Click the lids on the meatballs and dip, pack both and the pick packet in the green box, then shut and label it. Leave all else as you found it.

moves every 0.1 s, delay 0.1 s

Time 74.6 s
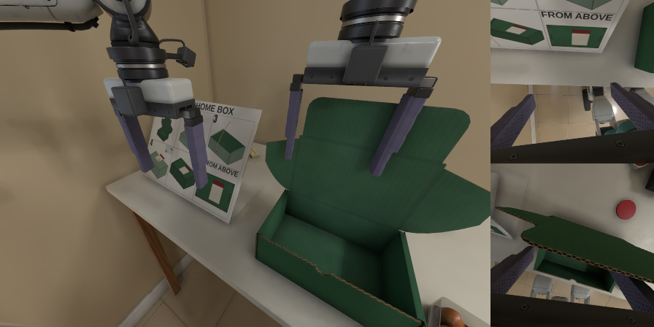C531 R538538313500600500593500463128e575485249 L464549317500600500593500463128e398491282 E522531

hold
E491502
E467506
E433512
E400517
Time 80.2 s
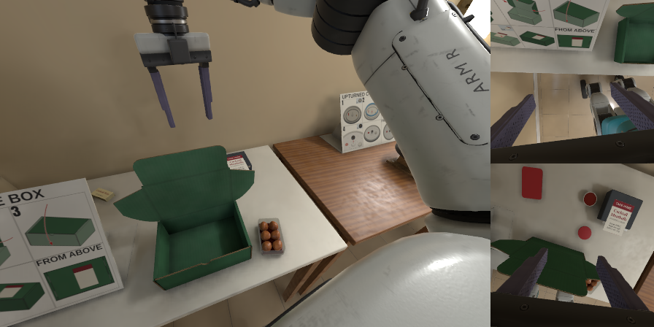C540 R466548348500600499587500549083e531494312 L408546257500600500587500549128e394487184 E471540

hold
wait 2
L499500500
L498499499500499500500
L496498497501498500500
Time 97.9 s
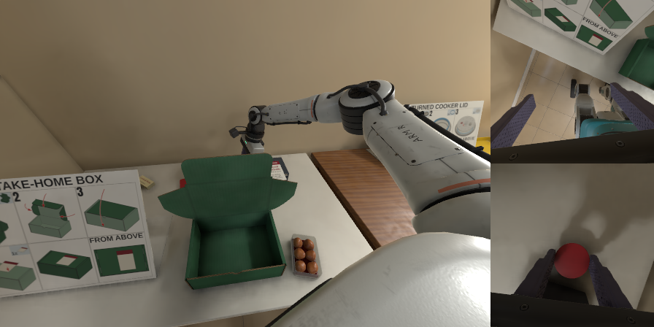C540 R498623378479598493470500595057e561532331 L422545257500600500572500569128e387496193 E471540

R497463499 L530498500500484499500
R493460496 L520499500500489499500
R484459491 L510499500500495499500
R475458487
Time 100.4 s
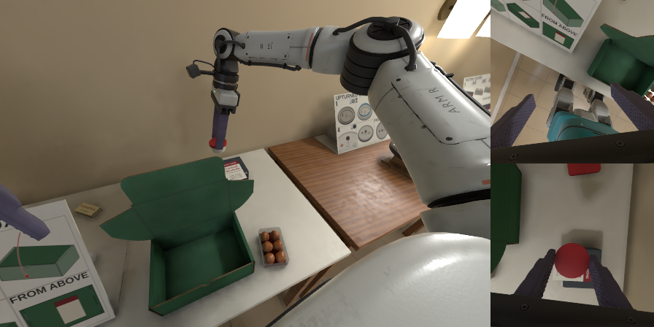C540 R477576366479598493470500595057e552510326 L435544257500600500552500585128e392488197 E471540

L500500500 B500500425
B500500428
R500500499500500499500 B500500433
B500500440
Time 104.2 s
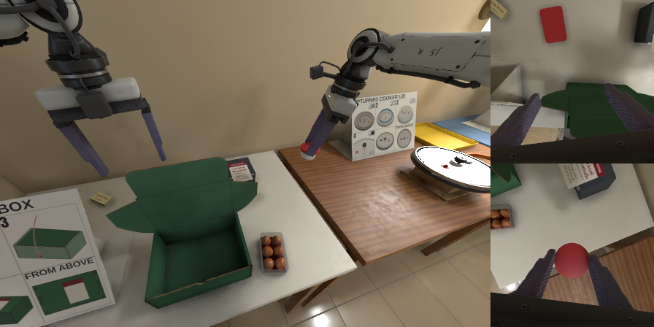C540 R551576359479598505524500597057e594510286 L436565324501600499589500546109e386504268 E503540

L476549527501500500497
L477550526502500500500
L477550525
L477550524
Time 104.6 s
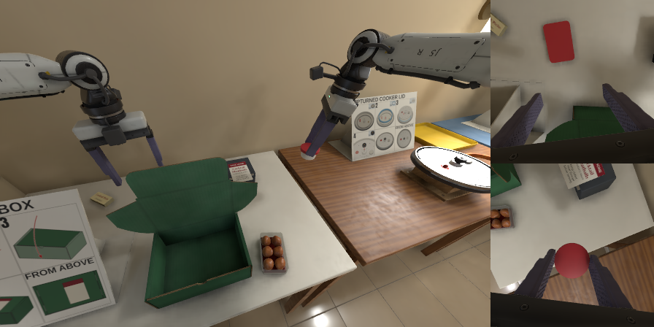C540 R551576359479598505524500597057e594511286 L425587335500600499589500547102e384513273 E503540

L477549525501499500500
L478548525
L480544523
L484535519
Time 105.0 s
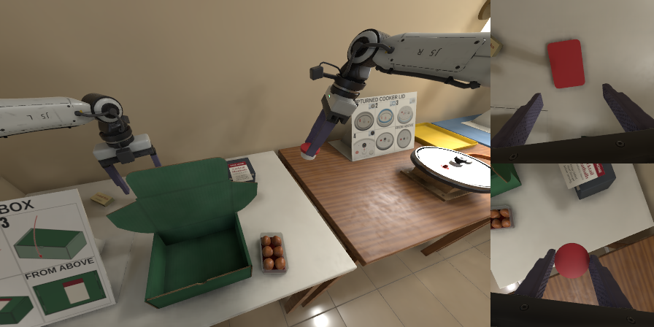C540 R551576359479598505524500597057e594510286 L415608346500600499588500547102e386523279 E503540

L489524514
L495511508
L499503503
hold
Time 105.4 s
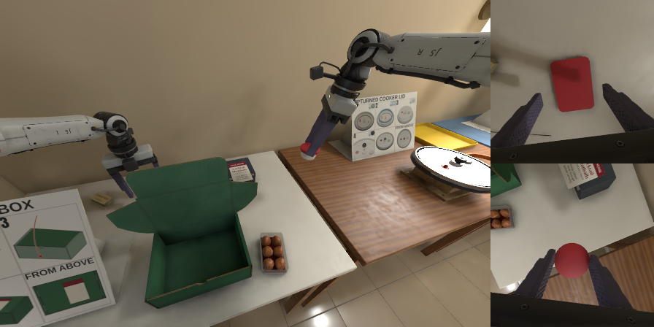C540 R551576359479598505524500597057e594511286 L410619352501600499588500547102e388529283 E503540

hold
L501509500
L502518500
L501522499
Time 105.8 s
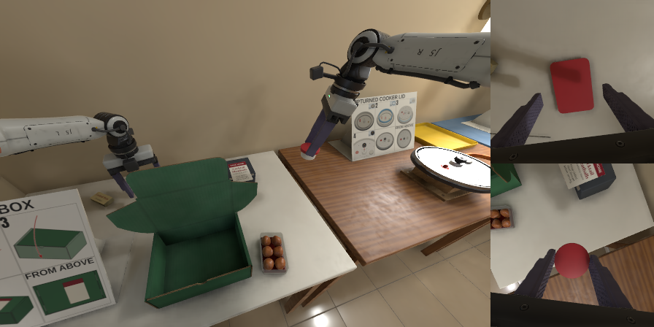C540 R551576359479598505524500597057e594511286 L410621352500600500588500547102e389530284 E503540

L501521500
L501519500
L500516500
L499509500
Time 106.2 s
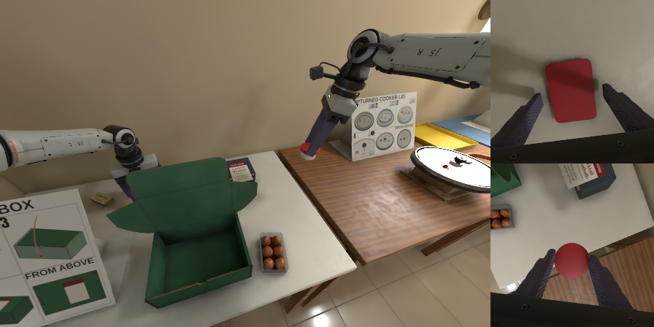C540 R551576359479598505524500597057e594511286 L410630352500600500588500547102e390534285 E503540

L500503500
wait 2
L500500500500500500460
L500500500500500500460
L500500500500500500460
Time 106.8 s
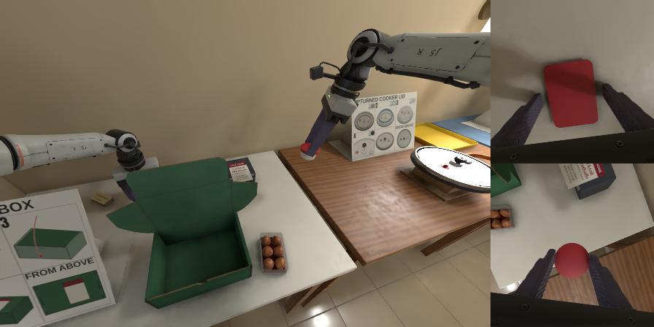C540 R551576359479598505524500597057e594511286 L410632352500600500588500547102e390535286 E503540

hold
L500500500500500500460
L500500500500500500490
L500500500500500500490
L500500500500500500490
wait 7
L500487500
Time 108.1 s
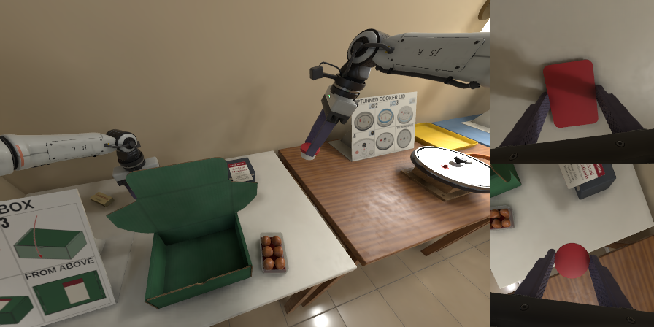C540 R551576359479598505524500597057e594511286 L410632352500600500588500547076e390535286 E503540

L501473500
L506467500500501500500
L514468499
L527473499500502500500
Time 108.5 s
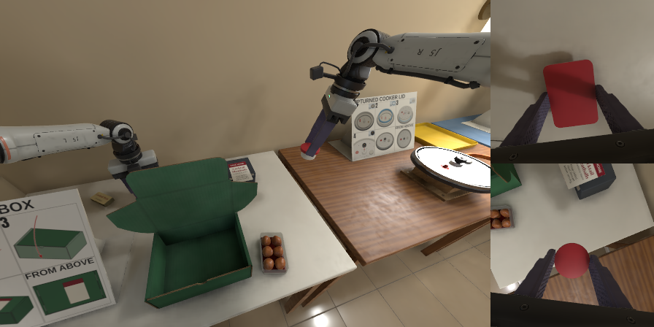C540 R551576359479598505524500597057e594511286 L411623352500600500588500547076e389531284 E503540

L540478500500504500500e514485509
L549483501499505501500
L553486503499505500500
L554488506500506499500
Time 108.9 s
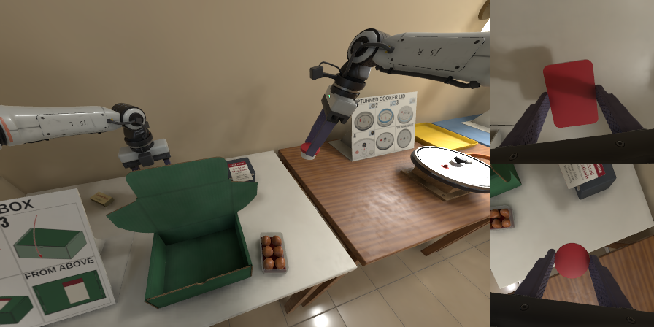C540 R551576359479598505524500597057e594510286 L427613352499600500591500542076e394525287 E503540

L554490509500506499500
L555492510500506500500
R500500500 L555494509500506500500e541498518
L555496506500505500500e541497514
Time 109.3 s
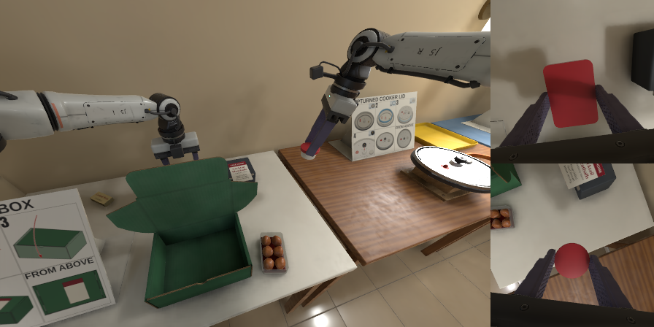C540 R551576359479598505524500597057e594510286 L451608355500600499594500534076e409524296 E503540

L555497504501505499500
L556498501501505499500
L556499498501505500500
L555500493500505500500
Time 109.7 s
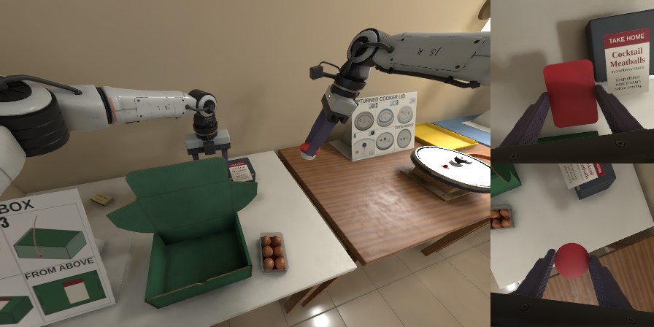C540 R551576359479598505524500597057e594510286 L475607357500600500596500527076e427524302 E503540

L555499489500504500500
L554499486501504499500
L552499482501505499500
L549498477500505499500
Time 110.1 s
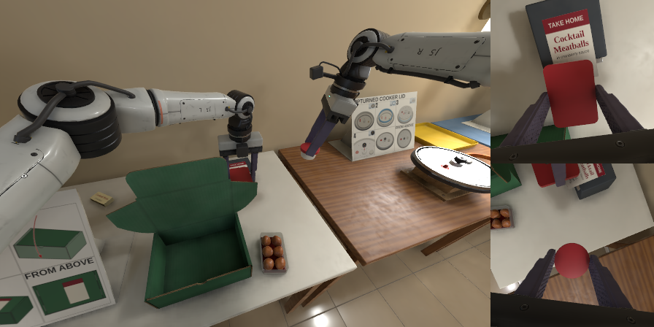C540 R551576359479598505524500597057e594510286 L499606353500600500598500520076e445526303 E503540

L546497472500504500500e530496495
L541495467500504500500e524491494
L534493462500505500500
L521491457500505499500
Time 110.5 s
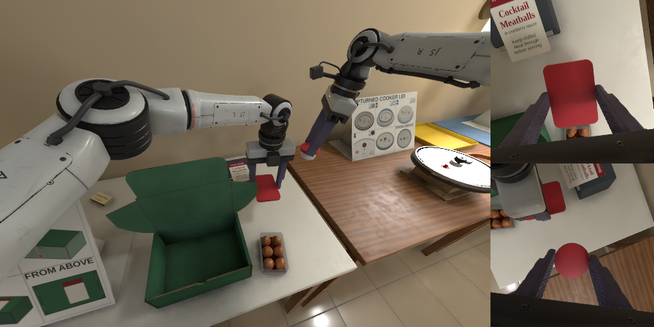C540 R551576359479598505524500597057e594510286 L519605341499600500599501513076e457524301 E503540

L508489454499505499500
L495486454499504499500
L487486457499504500500
L487489465499503500500e483481496
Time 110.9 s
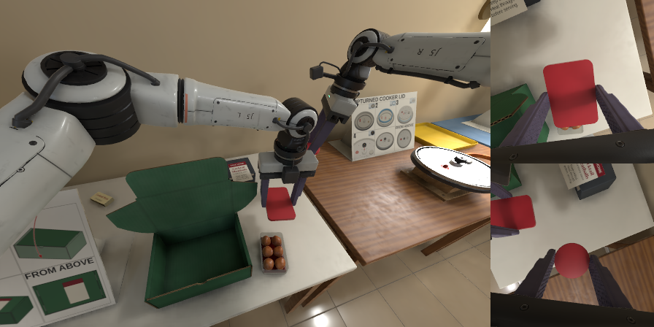C540 R551576359479598505524500597057e594511286 L524601322500600501600500506076e454517300 E503540

L491492476499502501500
L495496488499501501500
hold
L499500500
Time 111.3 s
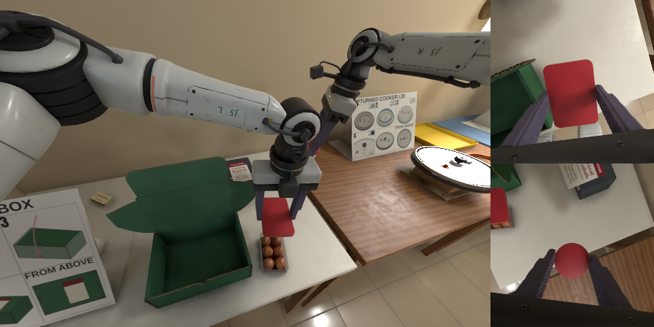C540 R551575359479598505524500597057e594510286 L521597311500600500600500503076e449510299 E503540

hold
L500502499
L500512494
L500524488
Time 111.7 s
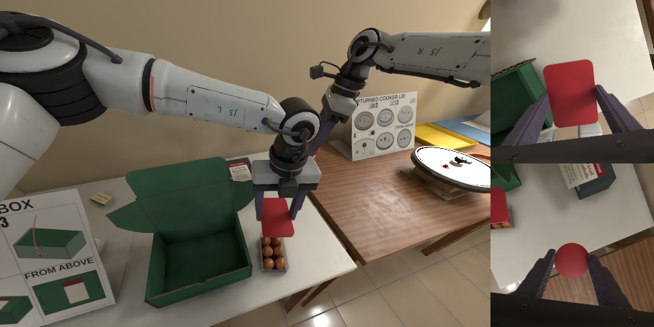C540 R551576359479598505524500597057e594510286 L520597310500600500600500503076e449511299 E503540

L501533482500501500500
L502537480
L501534483
L500528488
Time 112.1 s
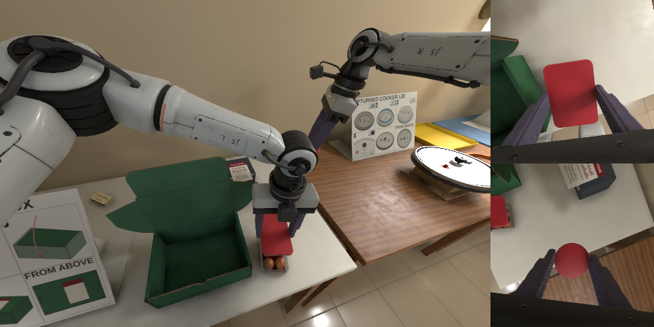C540 R551576359479598505524500597057e594510286 L521610303500600500600500502076e451515300 E503540

L500522494
L500518498
L501515500500501500500
L500512500
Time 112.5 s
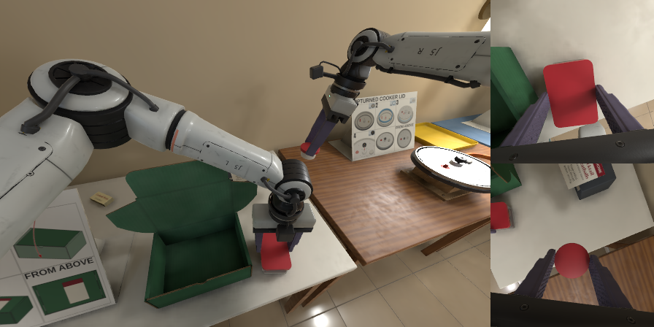C540 R551576359479598505524500597057e594510286 L521621300500600500600500502076e453521301 E503540

L500510500
L500510500e503502500
L500512500
L500516500500500500500
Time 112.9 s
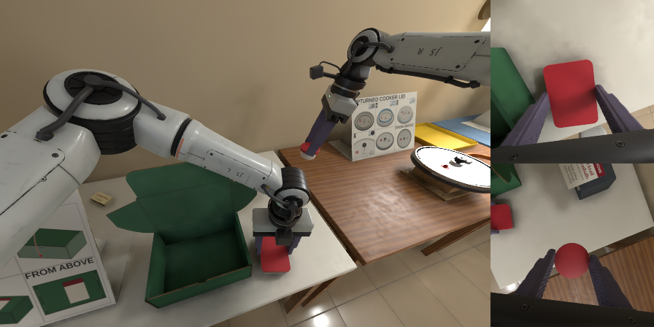C540 R551575359479598505524500597057e594510286 L521625300500600500600500501076e455523302 E503540

hold
hold
L499512499
hold
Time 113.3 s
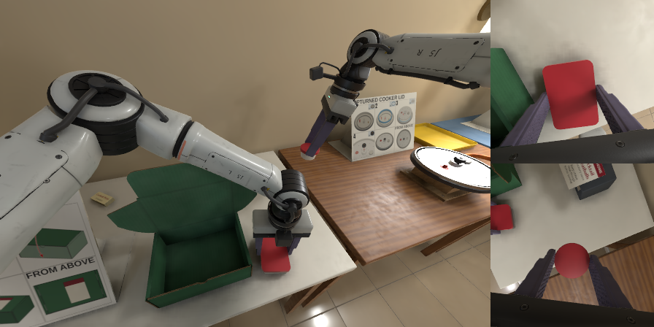C540 R551576359479598505524500597057e594511286 L521626301500600501600500501076e455523302 E503540

L499511499
L499505499
L499498499
L499490499
L500482500
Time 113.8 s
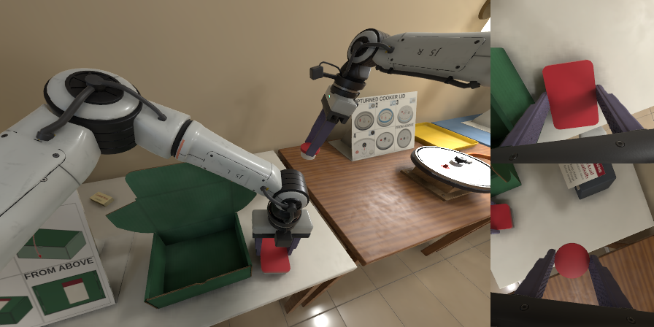C540 R551576358479598505524500597057e594510286 L521625300500600500600500501076e455522301 E503540

L500473500
L500466500
L496462501500499500500
L490461503500498500500
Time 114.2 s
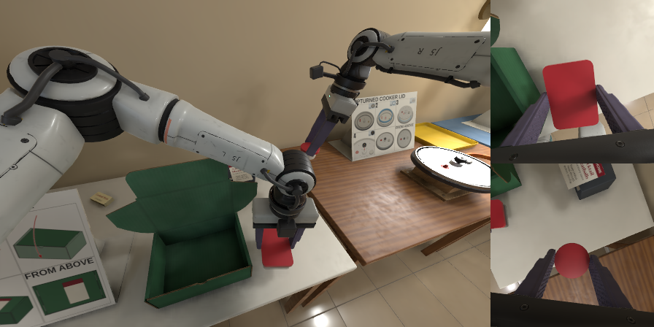C540 R551576359479598505524500597057e594510286 L521613300500600500600500501076e452517300 E503540

L477464504500496500500e473477494
L464470504499494500500e462479493
L453481501499494500500e454485492
L448491497500494501500
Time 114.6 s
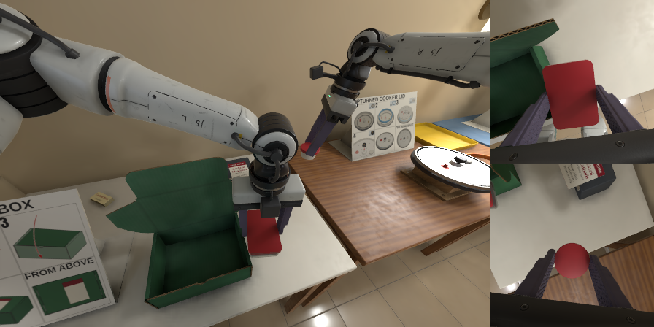C540 R551576359479598505524500597057e594510286 L509598302501600500600499508076e440508298 E503540

L446498493500493501500
L446501489499493501500
L446501488499494501500e450498481
L446499488500494501500e450498476
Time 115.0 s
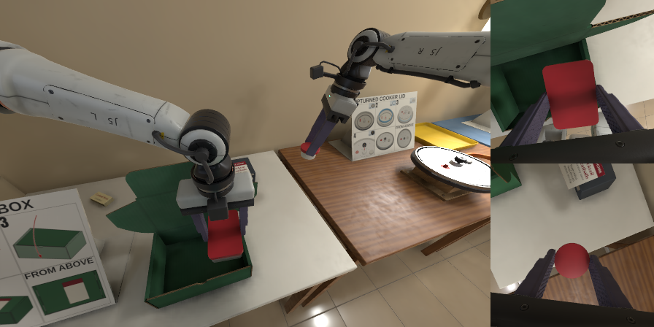C540 R551575359479598505524500597057e594510286 L485597298501600500598499518076e417505292 E503540

L448498492500494501500e452502473
L452499496500494501500e456507473
L463500500499496501500e467508478
L474500502499497501500
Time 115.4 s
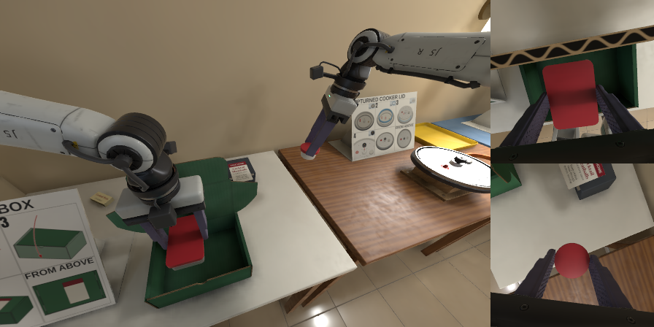C540 R551576359479598505524500597057e594511286 L464597295501600500597499526076e395506281 E503540

L487500502
hold
L499500500
hold
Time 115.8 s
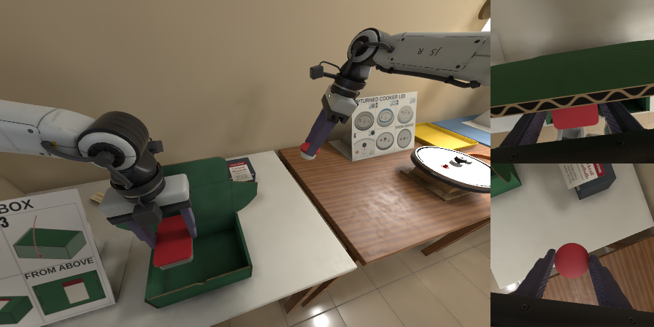C540 R551576359479598505524500597057e594510286 L459597295500600499596500528076e390508276 E503540

hold
hold
L501514500
L501530500
